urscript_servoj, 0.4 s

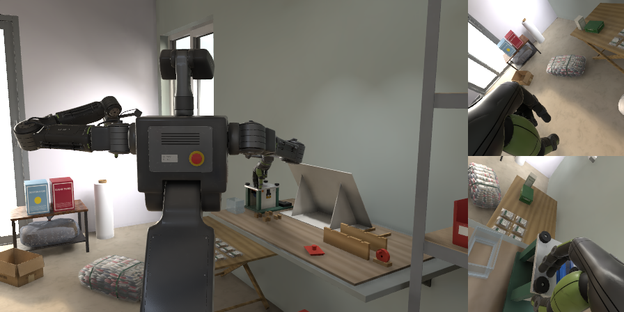R joints 72 36 -73 55 76 -49 -1, 678 -273 147, 1 1 -100, 95 31 1, 32, tips 15 23 124, 24 70 125, 7 71 125, -10 41 66, -21 39 59. L joints 85 88 -56 144 78 -97 71, 330 329 352, 0 0 -100, -94 -34 0, 9, tips 15 -29 124, 15 -64 125, 7 -44 74, -10 -40 66, -22 -39 60. Torso joints 466. Base. Camera -1280 -187 571, 99 2 -14, 2 -100 0
servoj([1.2550, 0.6336, -1.2826, 0.9682, 1.3200, -0.8503, -0.0099]) # right
rq_move(169) # right
set_thumb([0.015, 0.023, 0.124]) # right
set_index([0.024, 0.070, 0.125]) # right
set_middle([0.007, 0.071, 0.125]) # right
set_ring([-0.010, 0.041, 0.066]) # right
set_little([-0.021, 0.039, 0.059]) # right
servoj([1.4915, 1.5444, -0.9706, 2.5132, 1.3597, -1.6950, 1.2349]) # left
rq_move(230) # left
set_thumb([0.015, -0.029, 0.124]) # left
set_index([0.015, -0.064, 0.125]) # left
set_middle([0.007, -0.044, 0.074]) # left
set_ring([-0.010, -0.040, 0.066]) # left
set_little([-0.022, -0.039, 0.060]) # left
set_torso([0.466])
set_base([0.000, 0.000, 0.0000])

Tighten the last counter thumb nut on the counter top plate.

servoj([1.2524, 0.6404, -1.2833, 0.9818, 1.3154, -0.8499, -0.0002]) # right
rq_move(195) # right
set_thumb([0.015, 0.028, 0.124]) # right
set_index([0.024, 0.066, 0.125]) # right
set_middle([0.007, 0.066, 0.125]) # right
set_ring([-0.010, 0.040, 0.065]) # right
set_thumb([0.015, -0.030, 0.124]) # left
set_little([-0.022, -0.040, 0.059]) # left
set_base([0.000, 0.000, -0.0002])
